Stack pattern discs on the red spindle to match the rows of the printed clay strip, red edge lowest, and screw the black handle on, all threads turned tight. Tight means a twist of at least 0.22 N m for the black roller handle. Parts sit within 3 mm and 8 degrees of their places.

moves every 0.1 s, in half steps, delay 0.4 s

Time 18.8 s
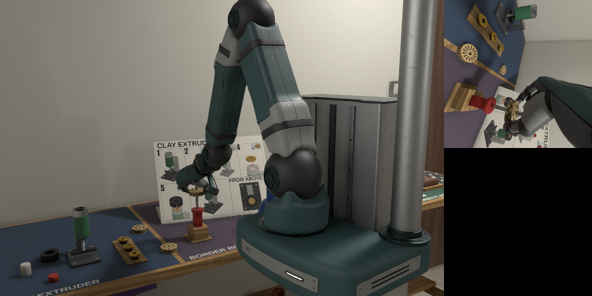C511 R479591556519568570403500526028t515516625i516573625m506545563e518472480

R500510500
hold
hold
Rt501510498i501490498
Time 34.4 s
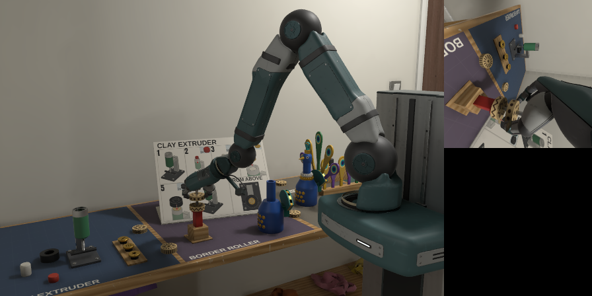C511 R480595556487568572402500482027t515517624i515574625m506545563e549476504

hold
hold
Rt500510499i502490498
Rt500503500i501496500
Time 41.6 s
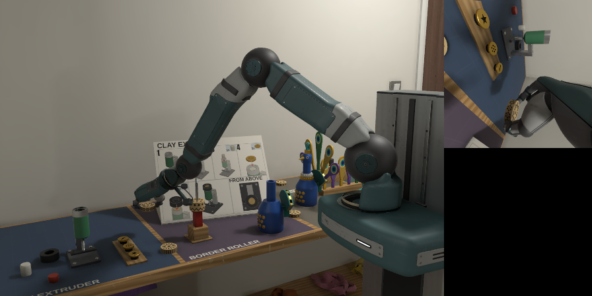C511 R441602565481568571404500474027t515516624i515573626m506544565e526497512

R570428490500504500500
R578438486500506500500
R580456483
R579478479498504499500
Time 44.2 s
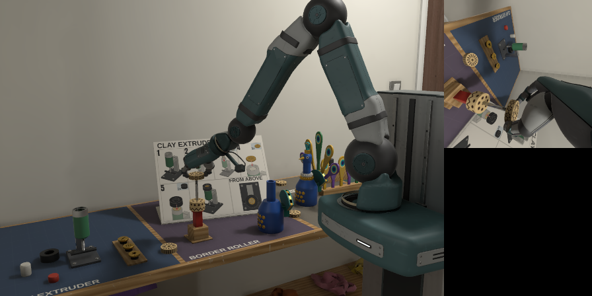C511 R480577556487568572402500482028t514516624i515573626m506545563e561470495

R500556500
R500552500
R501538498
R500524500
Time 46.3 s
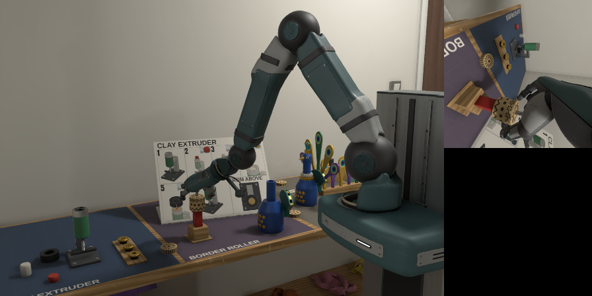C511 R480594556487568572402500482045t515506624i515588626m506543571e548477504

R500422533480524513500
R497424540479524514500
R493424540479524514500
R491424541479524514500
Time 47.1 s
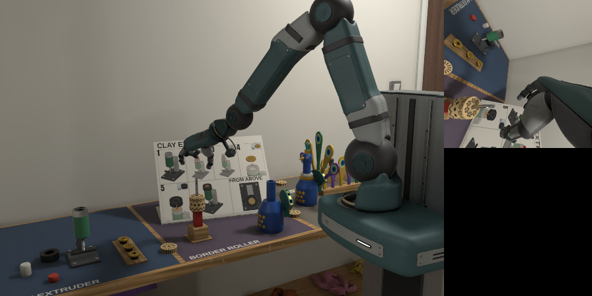C511 R479567563490582556402482509045t515506624i515588626m506544574e565468494

R496438535485520514500
R498456526490514510500
R498472516494508505500
R498486509498504503500
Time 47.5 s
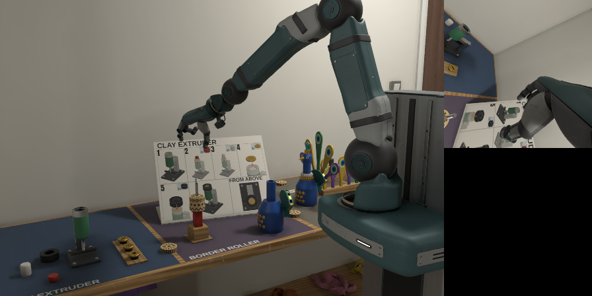C511 R477551571490589545408474530045t515506624i515588626m506544574e569467493

hold
hold
hold
B498500501
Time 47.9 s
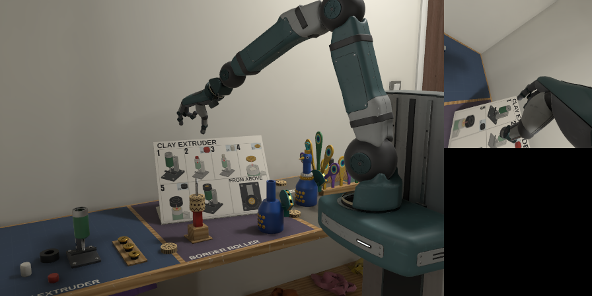C511 R476541577488592538414471542045t515506624i515588626m506544574e570467493

B493500504
B485500508
B477500511
B470500514
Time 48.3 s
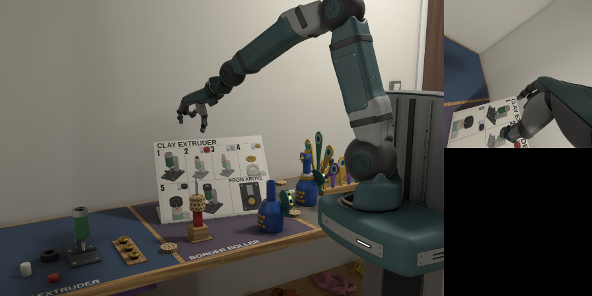C511 R476541577487592538414470543045t515506624i515588626m506544574e570467493

B463499518
B456499522
B449499523
B444499525
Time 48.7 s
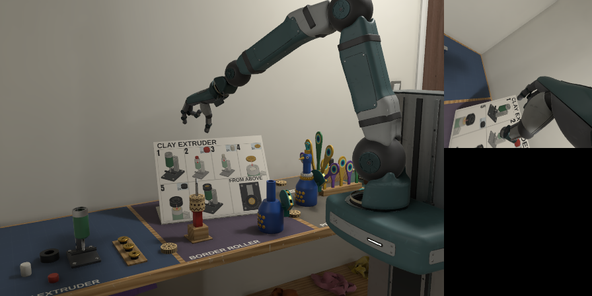C511 R481541577486592538413470540045t515506624i515588626m506544574e575467495

R500500500 B440499529
B437498532
B433498534
B430498534
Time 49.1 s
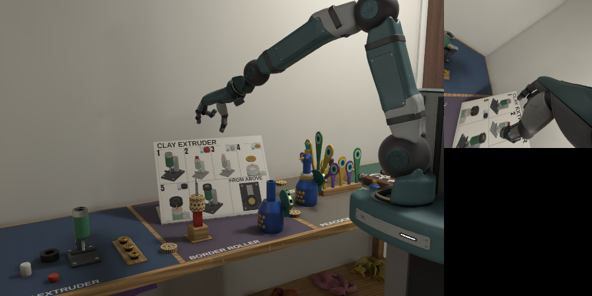C511 R493541576484592537411470534045t515506624i515588626m506544574e592467500

B429498534
B428498536
R498500499 B429498535
B431498534
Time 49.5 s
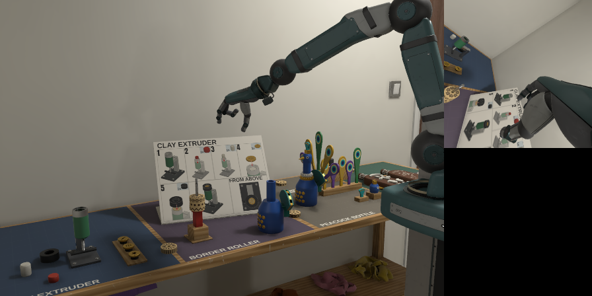C511 R511541576480591535408470525045t515506624i515588626m506544574e616467510

B433498533
B435498532
B439498530
B444498527
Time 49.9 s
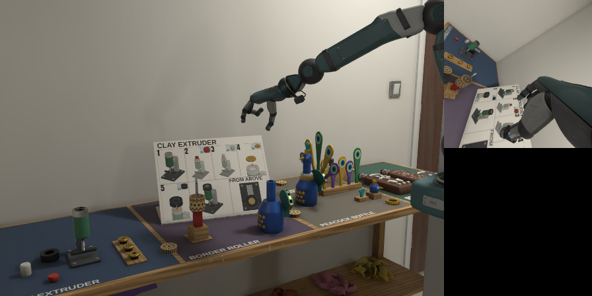C511 R530541579476591533406470515045t515506624i515588626m506544574e641467524

B449498524
B454499521
B461499517
R499500502 B469499515
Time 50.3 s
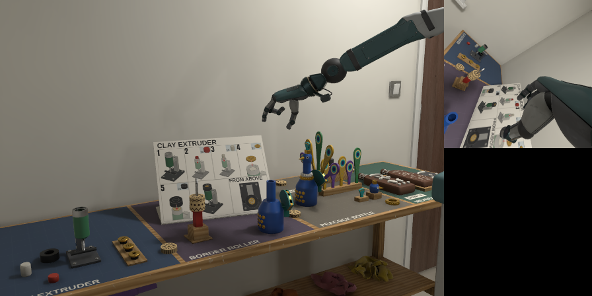C511 R547541583473591530405470506045t515506624i515588626m506544574e663467539

B476499512
B483499507
B491499504
B498499500
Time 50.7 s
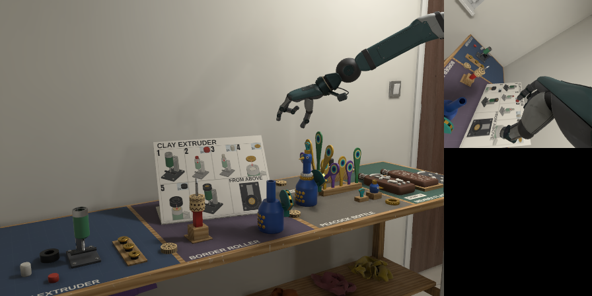C511 R558541587471592528405470500045t515506624i515588626m506544574e678467551

B501499493
B501499484
R502500501 B500499474
R502500501 B499499464
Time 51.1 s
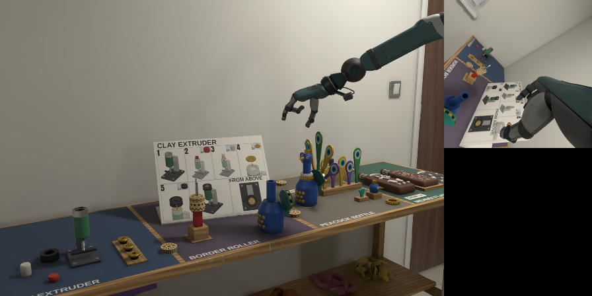C511 R562541589471591528405470499045t515506624i515588626m506544574e684467556

R500500500 B500499455
R500500503 B500499447
B500499441
B500499435
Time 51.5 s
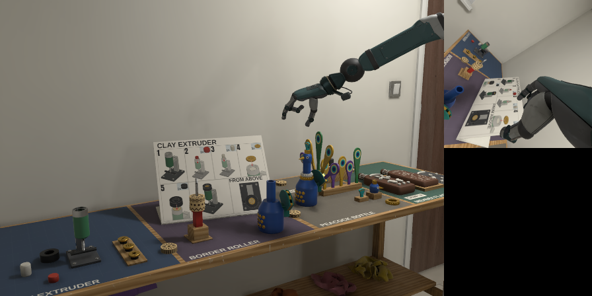C511 R564541597473592530405470504045t515506624i515588626m506544574e683467558

B500499429
R500500500 B499499425
B499499421
B500499419
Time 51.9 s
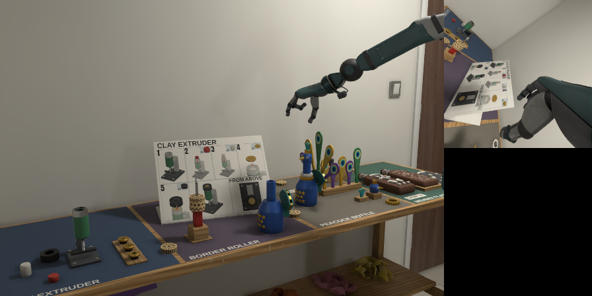C511 R571541622478591534407470520045t515506624i515588626m506544574e683467562

B500499418
B499499419
B499499420
B499499421
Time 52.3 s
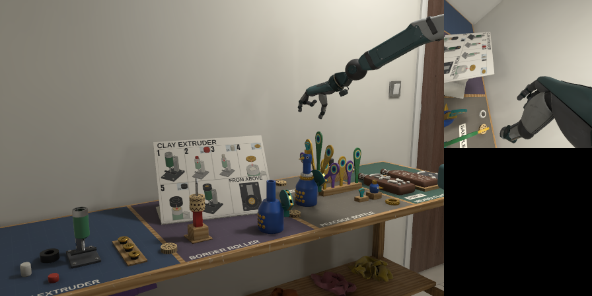C511 R589541653487591538414470541045t515506624i515588626m506544574e684467569

B499499425
B499499430
B499499436
B499499441
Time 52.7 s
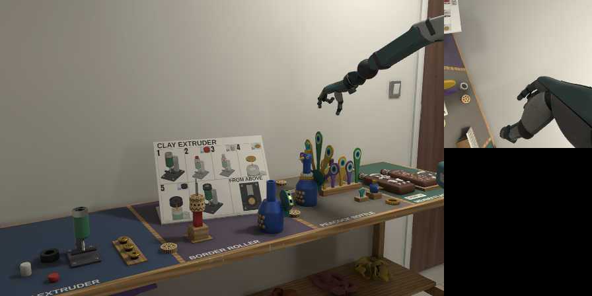C511 R614541680496592540426470561045t515506624i515588626m506544574e686467576

B499499448
B499499456
R500500500 B499499465
B499499473
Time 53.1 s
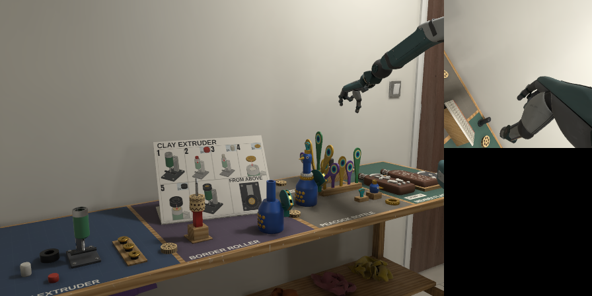C511 R641541698505592540440470575045t515506624i515588626m506544574e690467581

R498500499 B499499483
B500499492
R498498499 B507499498
B521499501
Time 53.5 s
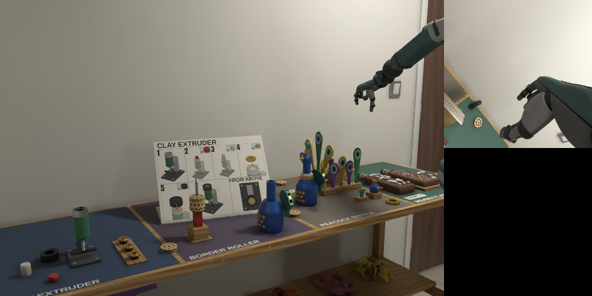C511 R658541706510592539450470581045t515506624i515588626m506544574e692467584

B537499507
B548500514
B551501514
B547501513
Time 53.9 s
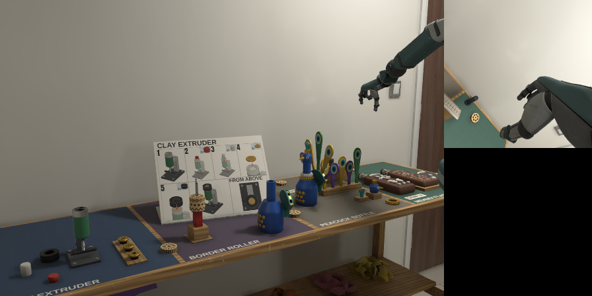C511 R662540708511591539453470583045t515506624i515588626m506544574e693467585

B536501511
B521501510
hold
hold
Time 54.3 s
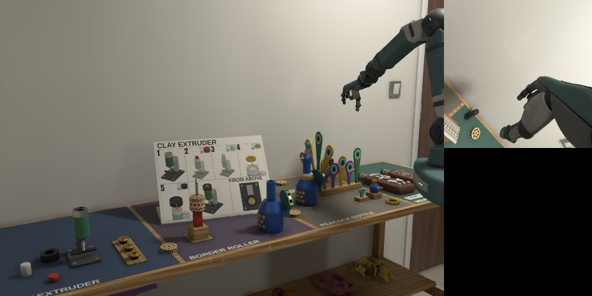C511 R641541713511592539453470583045t515506624i515588626m506544574e675467590

hold
hold
hold
hold
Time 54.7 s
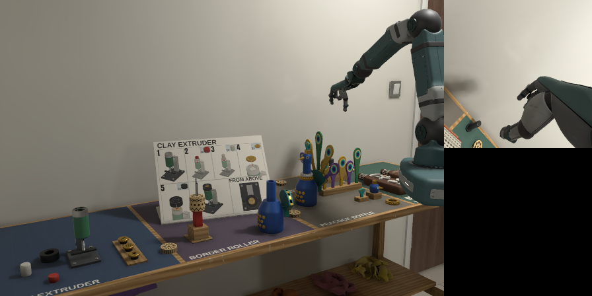C511 R631541713510592539451470582045t515506624i515588626m506544574e664467592

hold
hold
hold
R506510505499504504500
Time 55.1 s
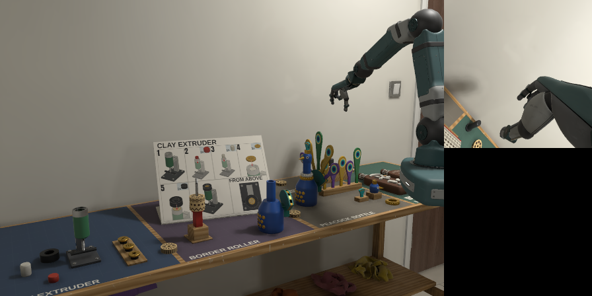C511 R632541714510592539451470582045t515506624i515588626m506544574e664467592

R512522511498510509500
R520538520495516516500
R528552526494522521500
R534560531493526525500
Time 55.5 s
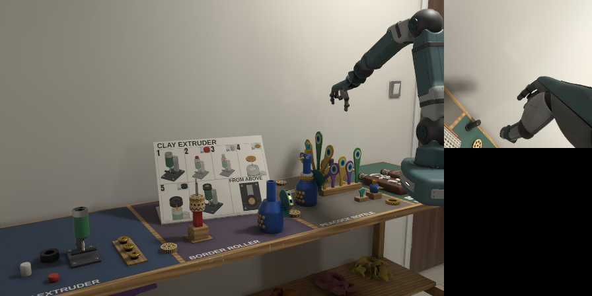C511 R632541714510592539452470582045t515506624i515588626m506544574e664467592

R534562531495528526500
R536564532495528526500
R537566531495528526500
R537564531497528528500
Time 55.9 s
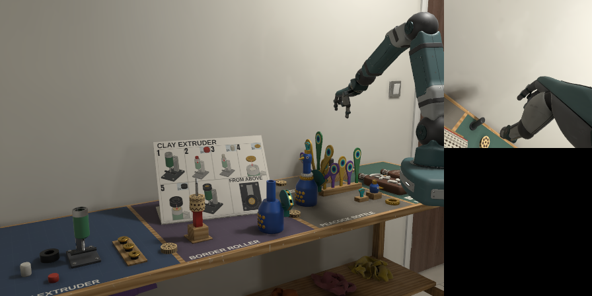C511 R636550718503594535468468589045t515506624i515588626m506544574e664468598

R534564531497526528500
R536566532497526528500
R537568531498526526500
R537568531498526526500
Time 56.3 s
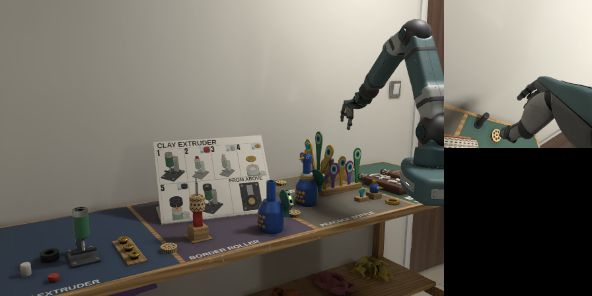C511 R643564725490594531494468595045t515506624i515588626m506544574e664473609

R537566531498526529500
R537566531498528529500
R537566531498526529500
R535568529499526527500
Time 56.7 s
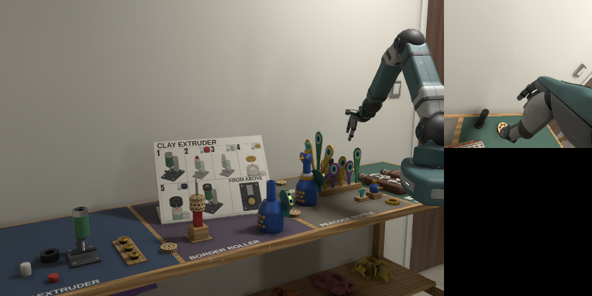C511 R650579732477592532519472594045t515506624i515588626m506544574e665479620

R535568529499526527500
R535568529501526528500
R535568529501526528500
R529564527499524527500
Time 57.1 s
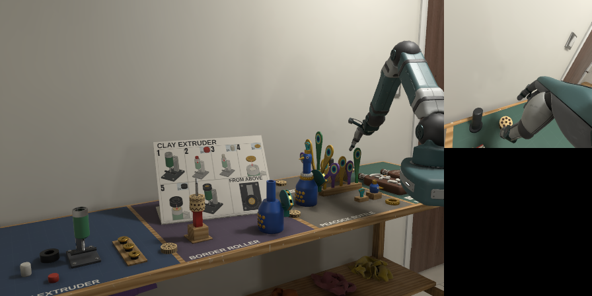C511 R657593739465586537543480588045t515506624i515588626m506544574e667489632

R522558524499520524500
R512540517501514518500
R504524511502508511500
R500512503501504506500
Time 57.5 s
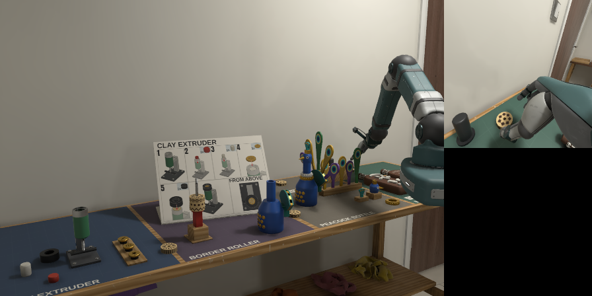C511 R663607745455578544562492578045t515506624i515588626m506544574e670501642

R500506500500502503500
hold
hold
hold
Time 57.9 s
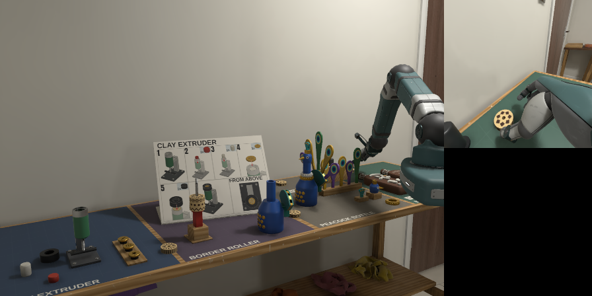C511 R665615749450572549570500572045t515506624i515588626m506544574e671509647

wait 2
R494510508t500501500i500499500
R488522513500498500500t500506500i500495500m500500499
R478536519500496500500t500501500i500499500m499500500
R476540522500496500500t500506500i500494500m500500499
R481536515t500502500i500498500m500500501
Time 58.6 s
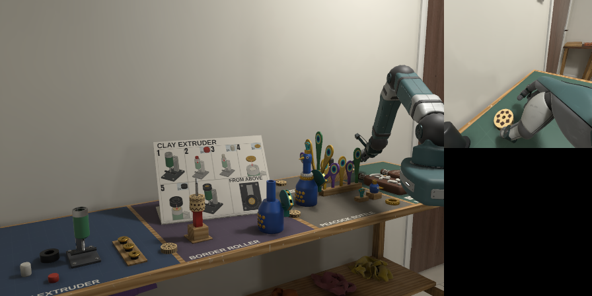C511 R665616749450571549570500572045t515506624i515588626m506544574e671510648

R487524510500498500500t500507500i500493500m500500498
R494510505t500498500i500503500m500500501
hold
hold
